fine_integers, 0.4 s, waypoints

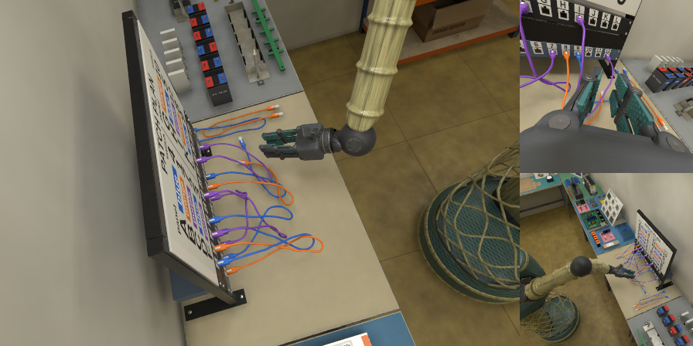R 826 -429 979, 75 -57 -33, -61 -79 -1, 25. Base. Camera 981 39 1757, -11 -46 -88, -89 43 -12
82607,-42871,97904,21761,-7468,15457,2464,0,0,0

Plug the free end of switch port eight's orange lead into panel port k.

80992,-48752,93609,18504,-11224,13164,2464,7,0,3
